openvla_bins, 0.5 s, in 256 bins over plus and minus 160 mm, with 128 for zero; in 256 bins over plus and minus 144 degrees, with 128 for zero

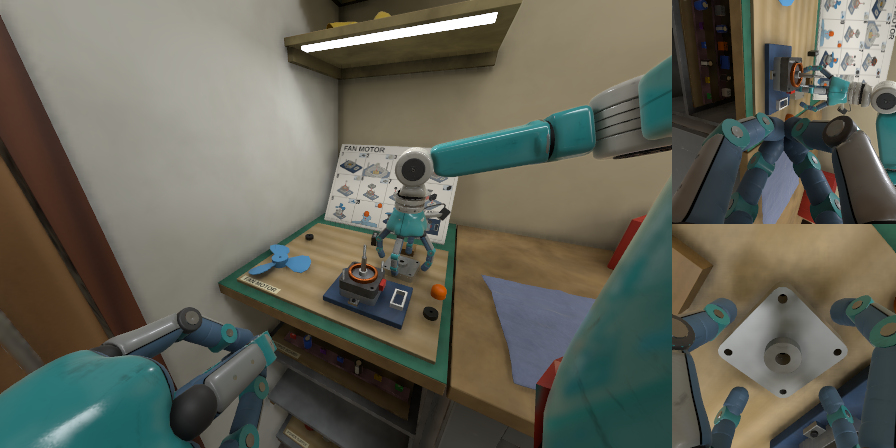R 155 83 524, 1 91 41, -55 35 -76, 85, tips 0 -49 123, 49 0 123, 0 49 123, -49 0 123. L -65 94 160, 22 7 97, -54 -82 18, 3, tips 0 8 122, 7 0 122, 0 -8 123, -7 0 122. Base. Head -44 24. Camera 1229, 0 -91 -41

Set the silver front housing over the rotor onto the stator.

128 136 131 128 128 128 169 128 130 128 127 128 128 128 127 128 130 128 128 128 128 128 128 128 128 0 128 128 128 128 128 128 128 128 128 128 128 128 128 128 128 128 128
